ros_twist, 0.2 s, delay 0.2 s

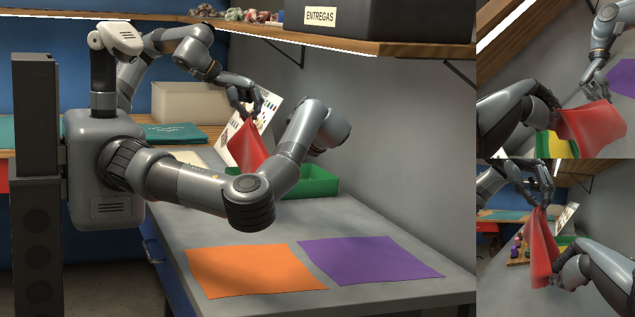R 471 -92 154, -47 34 -82, 40 90 14, 0, tips 15 36 124, 24 49 125, 6 48 124, -14 43 56. L 432 21 272, 31 -4 -95, -93 21 -31, 0, tips 16 -48 120, 25 -62 125, 6 -62 122, -14 -43 57. Base. Camera -149 -1466 549, 34 91 -24, 94 -34 5

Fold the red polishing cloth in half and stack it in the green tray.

right_twist: {linear: {x: 0.045, y: -0.001, z: 0.025}, angular: {x: -0.09, y: -0.25, z: -0.24}}
right_gripper: {position: 0.000}
right_thumb: {thumb_x: 0.000, thumb_y: 0.000, thumb_z: 0.000}
right_index: {index_x: 0.000, index_y: 0.000, index_z: 0.000}
right_middle: {middle_x: 0.000, middle_y: 0.000, middle_z: 0.000}
right_ring: {ring_x: 0.000, ring_y: 0.000, ring_z: 0.000}
left_twist: {linear: {x: 0.018, y: 0.029, z: -0.022}, angular: {x: 0.00, y: 0.02, z: 0.34}}
left_gripper: {position: 0.000}
left_thumb: {thumb_x: 0.000, thumb_y: 0.000, thumb_z: 0.000}
left_index: {index_x: 0.000, index_y: 0.000, index_z: 0.000}
left_middle: {middle_x: 0.000, middle_y: 0.000, middle_z: 0.000}
left_ring: {ring_x: 0.000, ring_y: 0.000, ring_z: 0.000}
cmd_vel: {linear: {x: 0.000, y: 0.000}, angular: {z: 0.00}}
